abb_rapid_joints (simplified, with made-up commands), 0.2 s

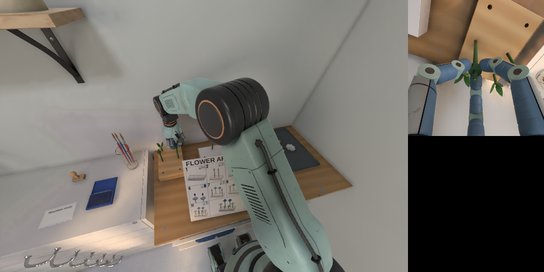R joints -20 33 80 -3 59 -57, 529 201 964, 1 1 -100, 19 98 1, 13, tips 0 -16 146, 12 7 146, -13 7 146. Torso joints 259. Base. Camera 51 187 1509, 66 -20 -72, -28 -96 0
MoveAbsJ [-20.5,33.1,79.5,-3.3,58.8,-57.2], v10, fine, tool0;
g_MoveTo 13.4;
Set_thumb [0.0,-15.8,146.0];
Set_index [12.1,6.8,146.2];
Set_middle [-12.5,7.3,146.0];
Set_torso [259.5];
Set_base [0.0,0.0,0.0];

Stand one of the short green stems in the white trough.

MoveAbsJ [-19.6,29.7,79.3,-2.9,62.5,-58.0], v200, fine, tool0;
g_MoveTo 0.3;
Set_thumb [0.0,-7.4,142.3];
Set_index [1.1,0.3,140.0];
Set_middle [-1.5,0.8,139.9];
